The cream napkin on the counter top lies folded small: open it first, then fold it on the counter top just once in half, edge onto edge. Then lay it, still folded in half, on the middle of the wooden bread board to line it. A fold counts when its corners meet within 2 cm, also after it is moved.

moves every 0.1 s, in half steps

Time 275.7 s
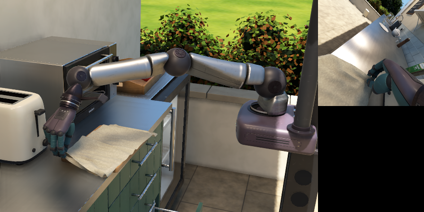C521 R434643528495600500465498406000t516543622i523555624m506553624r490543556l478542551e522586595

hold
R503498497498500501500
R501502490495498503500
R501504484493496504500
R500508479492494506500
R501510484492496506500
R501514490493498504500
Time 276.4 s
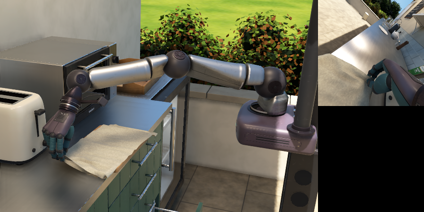C521 R433644525493600496467494406000t516543622i523555624m506553624r490543556l478542551e521588594

R501516496493498502500
R504518501
R503518503496500501500
R505516506
R504514507
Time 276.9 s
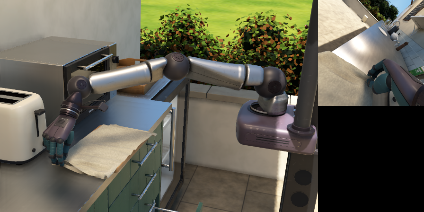C521 R433648524492599492468490406000t516543622i523555624m506553624r490543556l478542551e521590596

R506512508
R506510508
hold
hold
hold
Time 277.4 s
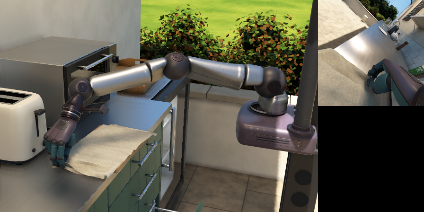C521 R433651525491599492468490406000t516543622i523555624m506553624r490543556l478542551e521591598

hold
R502498499t500502500m500499500r500500501l500500501
R501498496t499496501i500502500m500504500r500499502l501498502
Rt499490502i501506501m501509501r500499505l501499504
R501500496t499488502i501508501m501510501r500498505l501498504
Rr500499504l500499503
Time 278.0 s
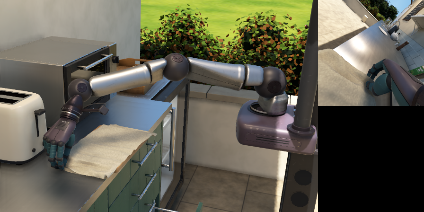C521 R433651524492599492468490406013t515534624i524561625m507561625r490541561l478540555e521591597

Rm500503501
Rr500500502l500500502
R504498501t500498501r500500502
Rr500500502
Rr500500502l501500502
Rr500500502
hold
R502498501t500489500i500507500m500508500r500499501l500499501
R501498496t500487500r500499501
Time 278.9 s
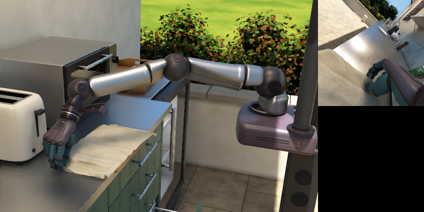C521 R433651524492599492468490406017t515531624i524564625m506563625r490541565l479540559e521591596

R502498494t500487500
R500498494t500491500
R502496494i500501500
R501490496t501497500
R502486494t500499500
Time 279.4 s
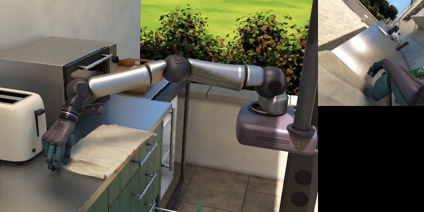C521 R432651522492599492468490406039t515517624i524571625m506571625r490540566l478539560e521592594

R501480496t501502500
R503470497t500505500
R504456499501504498500t500505500
R510442501502506499500
R515434505503510497500t500502500e507460512
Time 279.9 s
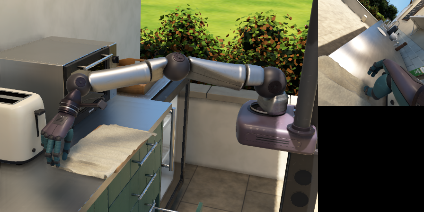C521 R432644522492599493466490406034t515521624i524571625m506571625r490540566l478539560e521589593

R531432513503516497500
R551438525502526494500
R571444535502536494500
R588448547502542492500
R599450552502546492500
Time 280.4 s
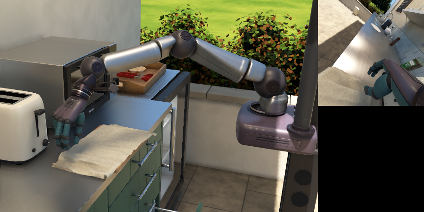C521 R442632526494600496449493414034t515522624i524571625m506571625r490540566l478539560e527569606

R605450556502546492500
R606450556504548493500
R606450556505548491500
R597456552504544493500
R566470536502530494500
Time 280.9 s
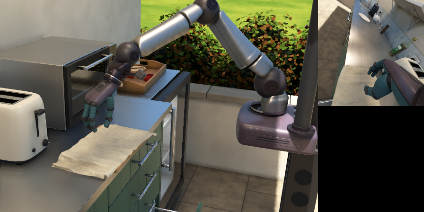C521 R461623536498600499426498433034t515522624i524571625m506571625r490540566l478539560e548541610

R536484521
hold
hold
hold
hold
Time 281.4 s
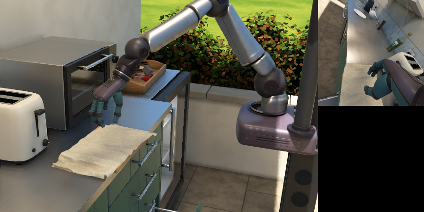C521 R467621540500600500420500440034t515522624i524571625m506571625r490540566l478539560e553536610

hold
R535486508500506500500t500492500i500509500m500509500
R568476516500510500500t500480500i500521500m500520500
R597466524500516500500t500476500i500524500m500523500
R607464525500516500500
R607464525500518500500
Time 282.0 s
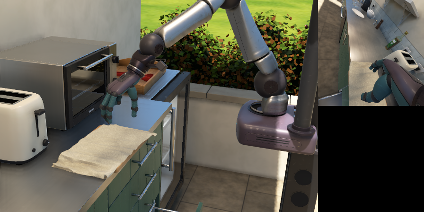C521 R479616542500600499416499446079t515500625i524594626m507593626r490540566l478539560e565528609

R605466525500518500500
R605464525501518498500
R601466524501516498500
R573474520501512498500
R542486512
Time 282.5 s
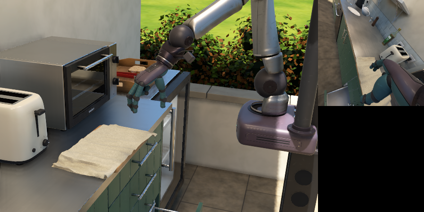C521 R499610547500600499410499456083t515497624i524596626m506595625r490540566l478539560e589519605

hold
hold
hold
hold
R486510542499492510500
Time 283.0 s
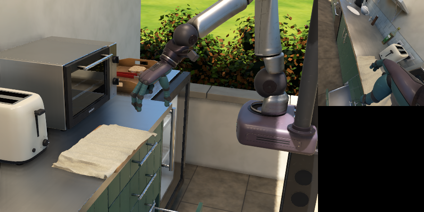C521 R501609547500600500410500457083t515497624i524596626m507595625r490540566l478539560e591518605

R470520581498484520500
R457530617498478527500e490510570
R452532628497478530500
R451532631497476530500
R451532631497476532500
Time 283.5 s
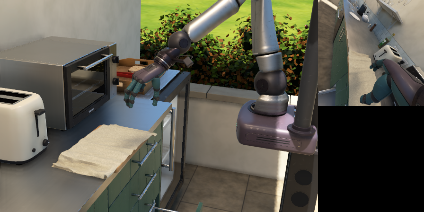C521 R492616569483598497419484444083t515497624i524596626m506595625r490540566l478539560e589521619

R453530632497476532500
R453530632497478532500
R451530631497478532500
R451532631497476530500
R451534630497476530500
